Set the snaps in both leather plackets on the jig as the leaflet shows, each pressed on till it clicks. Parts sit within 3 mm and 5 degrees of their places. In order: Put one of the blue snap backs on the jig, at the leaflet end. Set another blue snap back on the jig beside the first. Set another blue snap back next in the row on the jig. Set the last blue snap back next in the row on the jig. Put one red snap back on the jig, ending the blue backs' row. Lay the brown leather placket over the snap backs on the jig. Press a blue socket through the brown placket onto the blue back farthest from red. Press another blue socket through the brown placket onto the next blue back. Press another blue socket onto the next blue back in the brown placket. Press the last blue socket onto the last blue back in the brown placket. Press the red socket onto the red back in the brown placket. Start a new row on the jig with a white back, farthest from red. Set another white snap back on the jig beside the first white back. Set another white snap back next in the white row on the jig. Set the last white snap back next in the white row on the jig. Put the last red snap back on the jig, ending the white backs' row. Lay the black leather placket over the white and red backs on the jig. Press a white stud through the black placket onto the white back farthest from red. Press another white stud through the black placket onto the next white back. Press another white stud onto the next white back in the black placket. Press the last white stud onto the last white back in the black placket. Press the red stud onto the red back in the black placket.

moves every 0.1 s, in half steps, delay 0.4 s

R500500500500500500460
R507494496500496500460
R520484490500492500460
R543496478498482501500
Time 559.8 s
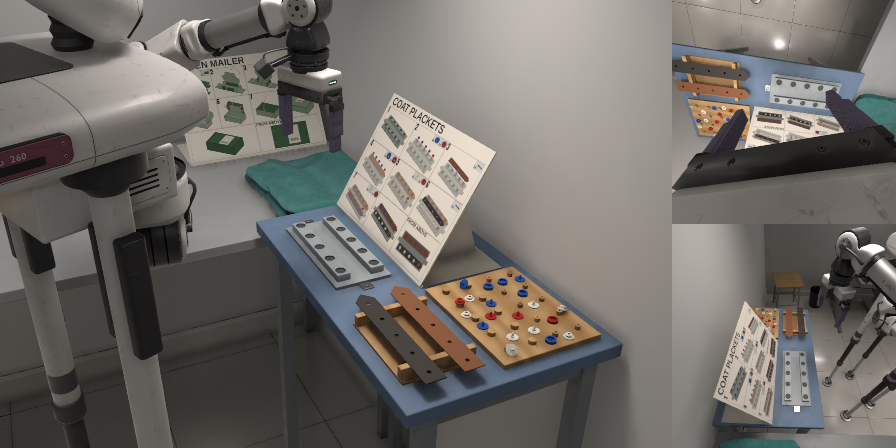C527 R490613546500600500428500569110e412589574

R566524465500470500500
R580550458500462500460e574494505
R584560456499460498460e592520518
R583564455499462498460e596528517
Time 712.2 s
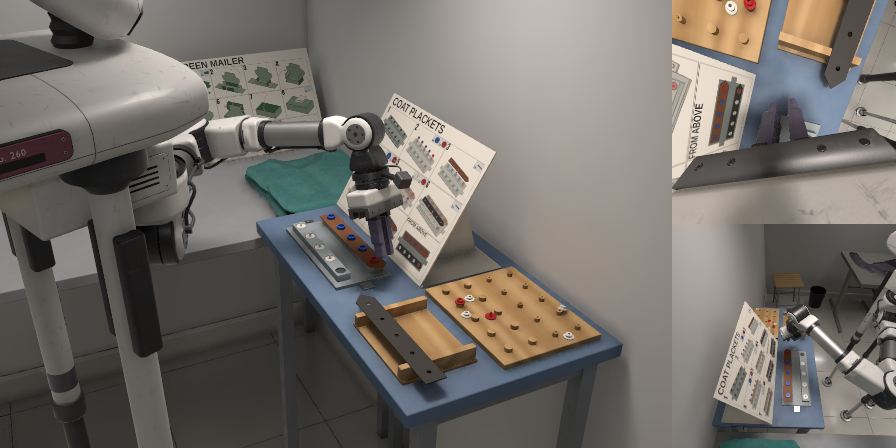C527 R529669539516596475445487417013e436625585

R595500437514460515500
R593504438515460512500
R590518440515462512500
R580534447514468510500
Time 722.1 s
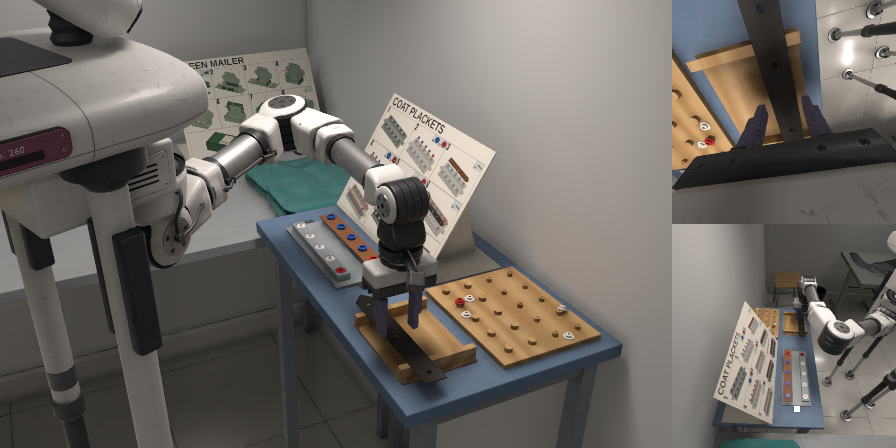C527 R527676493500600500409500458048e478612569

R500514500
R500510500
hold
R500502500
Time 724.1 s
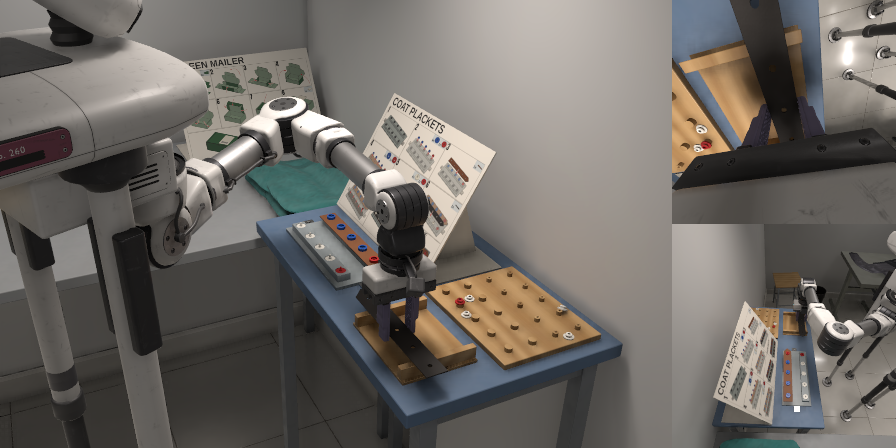C527 R526676495500600500411500454038e477612570

R476498556501436502500
R474500557501436502500e437492524
R474500557500436500500e436498522
R476500556500436500500e436496519
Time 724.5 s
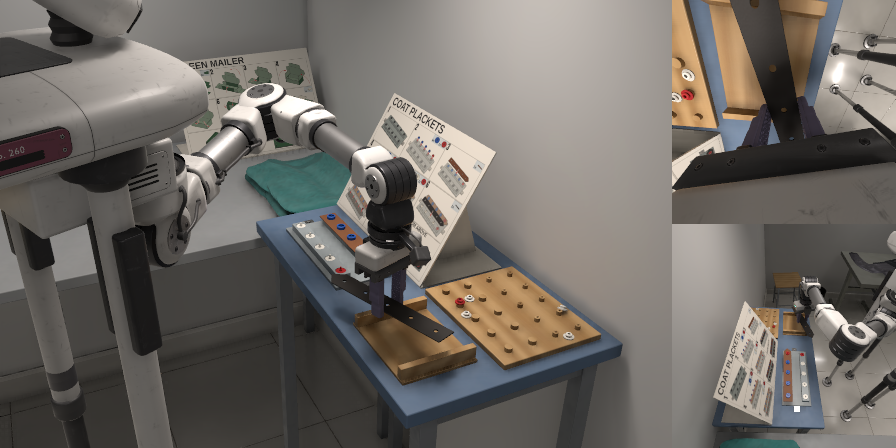C527 R522671505500600500436500423038e465607575

R476500556500436500500e436490515
R477500557501436502500e436486512
R475500558501436502500
R476500556501436502500
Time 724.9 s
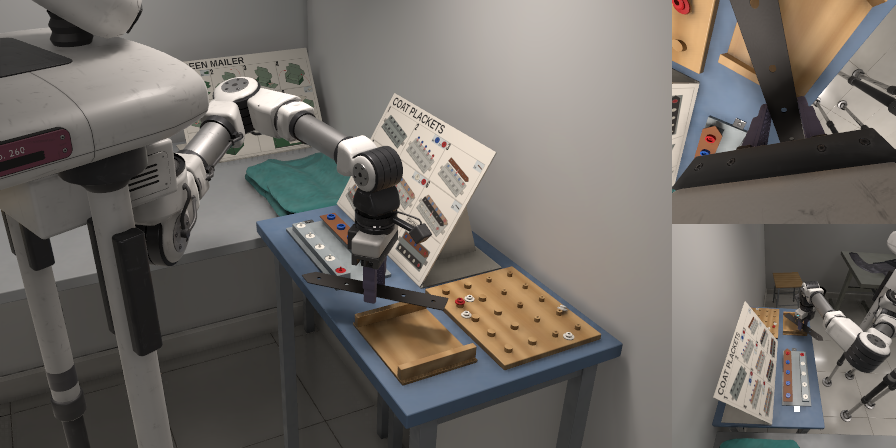C527 R517671516500600500475500403038e453606580

R475500554500436500500
R476500556500436500500
R476500556500436500500
R477500557500436500500
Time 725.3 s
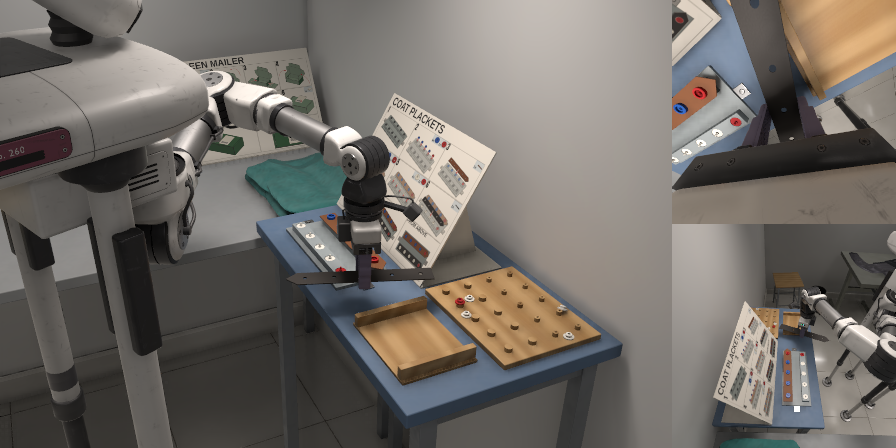C527 R512671527500600500520500402038e440604581

R476500556500436500500
R474500557501436502500
R476500556501436502500
R477500557500436500500e452494492
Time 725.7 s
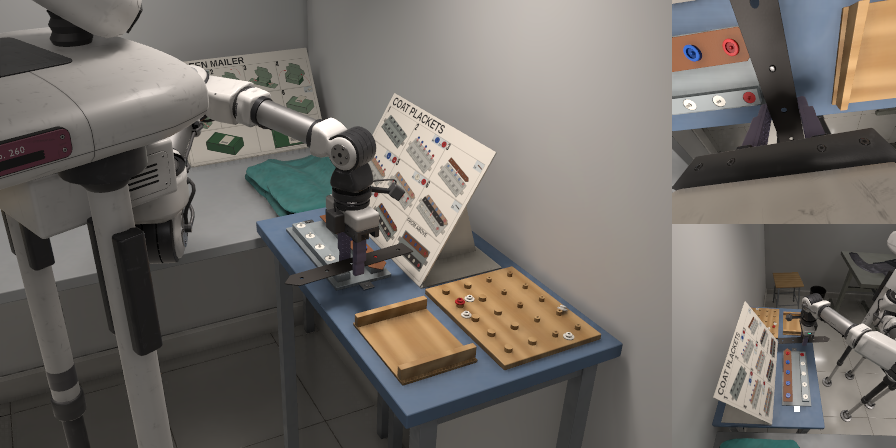C527 R507671538500600500560500420038e428601581

R476500556500436500500e452516500
R474500557500436500500e452530502
R476500556501436502500e460522500
R477502557501436502500e460500492
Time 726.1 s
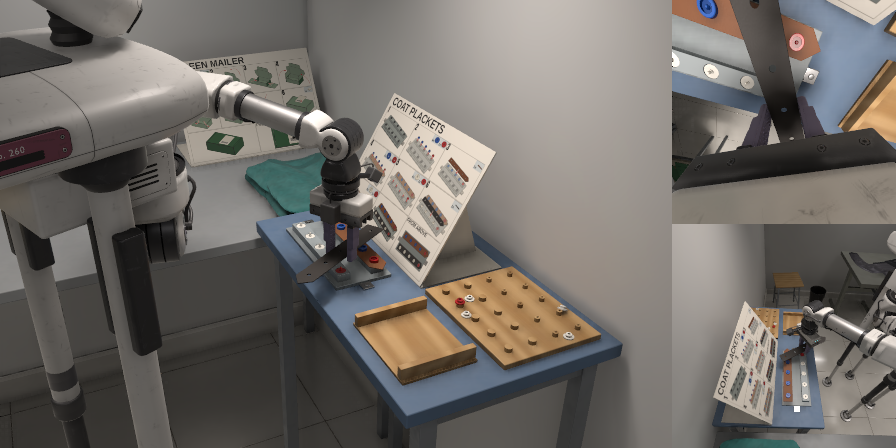C527 R502671550500600500589500454038e418598580

R476502556501436502500e466490488
R477506557500436500500
R477512553500440500500
R484522541500454500500
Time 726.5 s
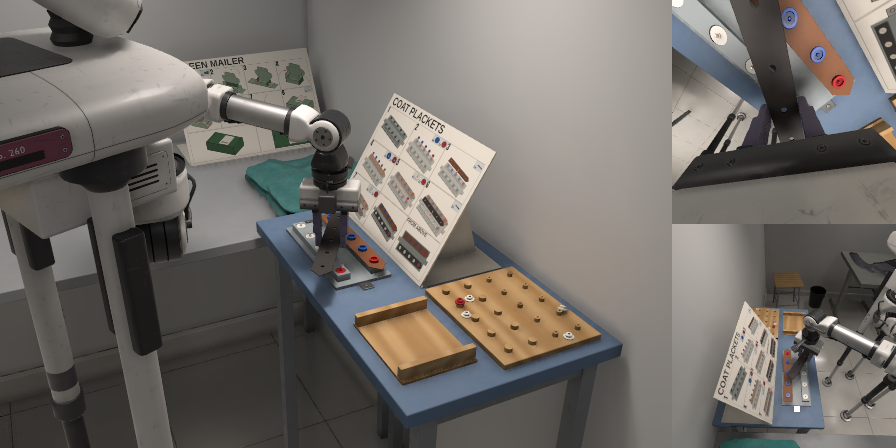C527 R497671561500600500600500497038e409602579

R489532524500472500500
R496526509
R498516504
R500506500503500501500
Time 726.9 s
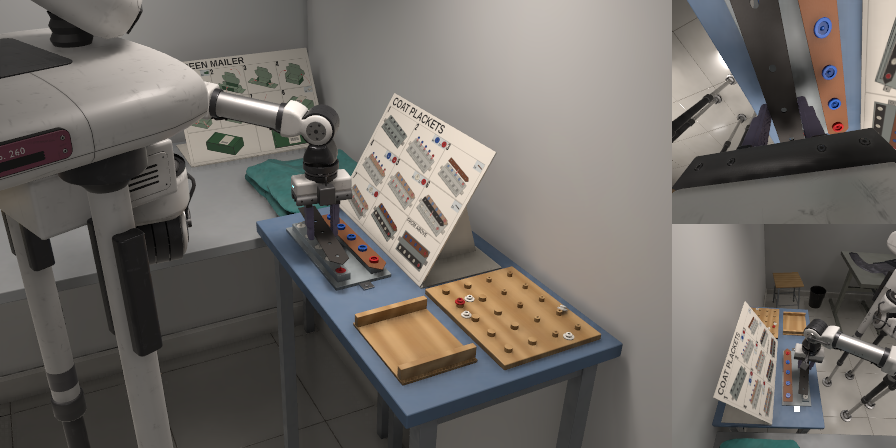C527 R493674571500600500593500537038e404601577

hold
R502500499500500500500
R500500500
hold
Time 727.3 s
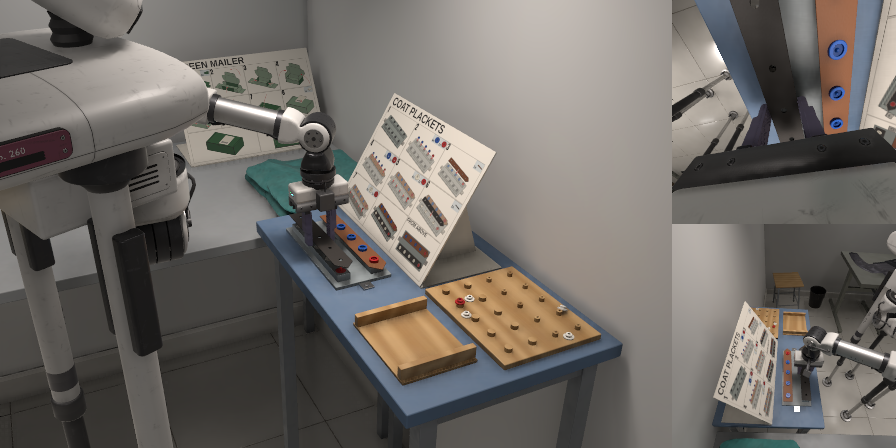C527 R492677573500600500591500541038e403602578

hold
hold
R500506500
R500514500
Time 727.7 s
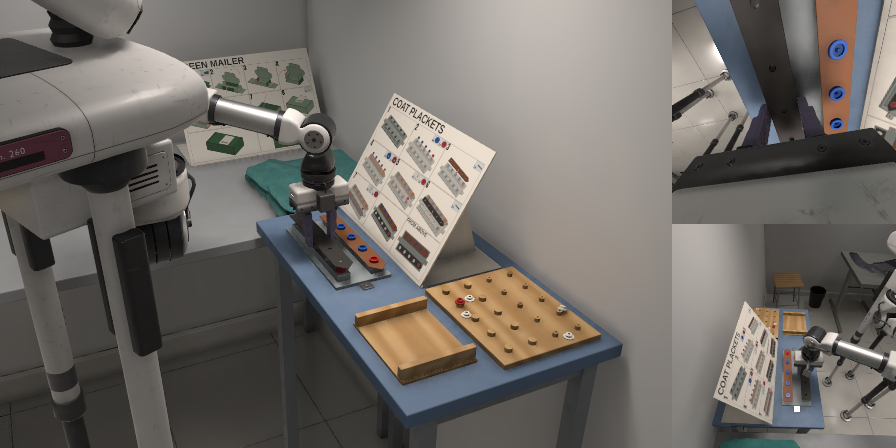C527 R492678572500600500591500541038e403602578

R500516500
R500514500
R500510500
R500510500
R500508500
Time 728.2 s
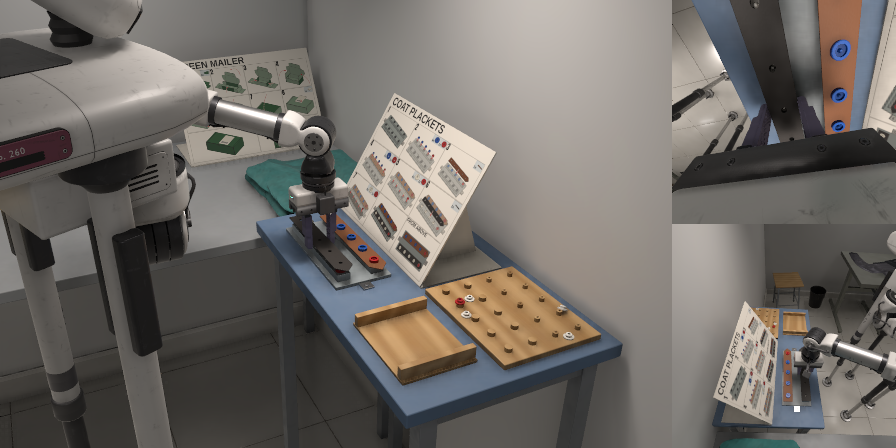C527 R492680572500600500591500541038e404603578

R500506500
R500504500
hold
hold
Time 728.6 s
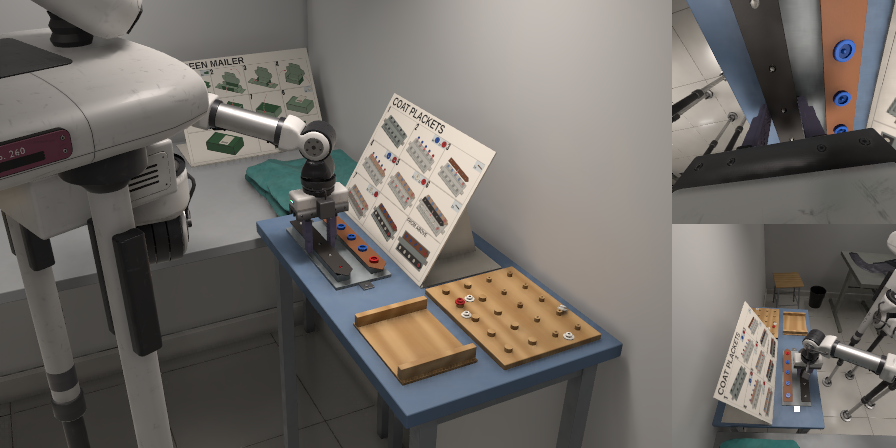C527 R492682573500600500591500541038e404604578

hold
R500502500500500500510
hold
hold
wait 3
